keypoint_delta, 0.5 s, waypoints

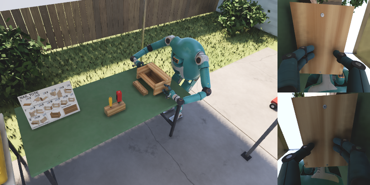R 123 1269 1760, 56 1 -83, 0 100 1, 50, tips 0 -34 146, 12 33 147, -12 33 147. L 333 1269 1446, -56 0 83, 0 -100 0, 50, tips 0 34 146, 12 -33 147, -12 -33 147. Base. Camera 1359, 3 68 73, 100 -5 0

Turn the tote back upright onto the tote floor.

R509501486500496499500505499t500499500i500500500m500500500 L489501514501497501502506501t500500500i500500501m500500501 B500500500
